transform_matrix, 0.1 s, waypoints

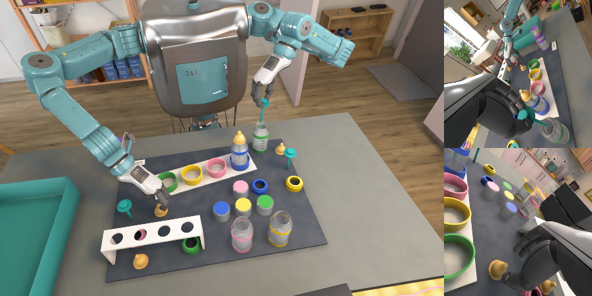R 585 -242 75, 0 0 -100, 70 72 0, 42, tips 15 19 124, 21 76 126, 4 75 125. L 422 137 228, 0 0 -100, -50 87 0, 21, tips 15 -28 124, 21 -63 125, 4 -64 125. Base. Camera 1061 -136 734, -68 14 -72, 25 97 -5
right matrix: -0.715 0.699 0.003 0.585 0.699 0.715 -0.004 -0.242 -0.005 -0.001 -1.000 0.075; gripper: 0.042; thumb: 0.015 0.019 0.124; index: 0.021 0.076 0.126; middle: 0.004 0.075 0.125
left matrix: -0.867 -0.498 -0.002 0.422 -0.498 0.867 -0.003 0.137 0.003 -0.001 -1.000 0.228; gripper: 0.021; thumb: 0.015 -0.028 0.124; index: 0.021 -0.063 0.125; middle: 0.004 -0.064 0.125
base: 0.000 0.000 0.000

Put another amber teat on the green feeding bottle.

right matrix: -0.715 0.699 0.003 0.586 0.699 0.715 -0.005 -0.241 -0.006 -0.001 -1.000 0.039; thumb: 0.014 0.018 0.124; index: 0.021 0.075 0.126
left matrix: -0.862 -0.506 0.001 0.424 -0.506 0.862 0.002 0.138 -0.002 0.002 -1.000 0.174; gripper: 0.006; thumb: 0.016 -0.041 0.120; index: 0.020 -0.055 0.122; middle: 0.004 -0.060 0.124
